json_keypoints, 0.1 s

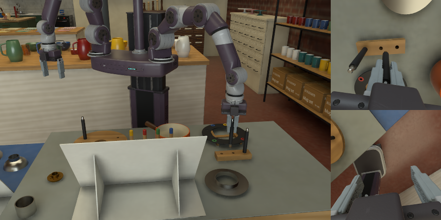R 318 -278 291, 0 0 -100, 0 -100 0, 94. L 262 598 139, 0 1 -100, 26 -97 -1, 15. Base. Camera 1298 762 645, -84 -38 -38, -41 91 -1
{"right": {"points": [317.4, -278.0, 411.1, 317.6, -220.5, 291.3, 317.6, -334.5, 290.8]}, "left": {"points": [262.8, 597.4, 259.2, 266.8, 581.2, 139.1, 257.9, 615.1, 139.3]}, "base": [0.0, 0.0, 0.000]}

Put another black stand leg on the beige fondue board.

{"right": {"points": [317.4, -278.8, 410.9, 317.6, -221.2, 291.2, 317.6, -335.2, 290.6]}, "left": {"points": [280.1, 557.7, 287.0, 282.5, 547.3, 167.0, 277.4, 566.9, 167.0]}, "base": [-0.1, 0.0, 0.000]}
